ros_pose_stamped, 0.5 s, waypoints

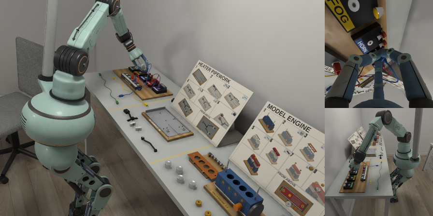R 504 279 85, 44 -45 -78, 53 -57 63, 3, tips 0 -4 145, 10 5 146, -11 5 146. Base. Camera -364 -1293 807, 48 73 -48, 86 -50 9
pose: {position: {x: 0.5042, y: 0.2793, z: 0.0845}, orientation: {x: 0.877, y: 0.347, z: 0.128, w: 0.306}}
gripper: {position: 0.0026}
thumb: {thumb_x: 0.0000, thumb_y: -0.0039, thumb_z: 0.1446}
index: {index_x: 0.0104, index_y: 0.0048, index_z: 0.1463}
middle: {middle_x: -0.0114, middle_y: 0.0055, middle_z: 0.1459}
base: {forward: 0.0000, left: 0.0000, turn_left: 0.000}

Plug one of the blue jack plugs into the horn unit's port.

pose: {position: {x: 0.5040, y: 0.2831, z: 0.0685}, orientation: {x: 0.876, y: 0.348, z: 0.126, w: 0.309}}
gripper: {position: 0.0034}
thumb: {thumb_x: 0.0000, thumb_y: -0.0008, thumb_z: 0.1426}
index: {index_x: -0.0146, index_y: -0.0012, index_z: 0.1303}
middle: {middle_x: 0.0134, middle_y: -0.0006, middle_z: 0.1301}
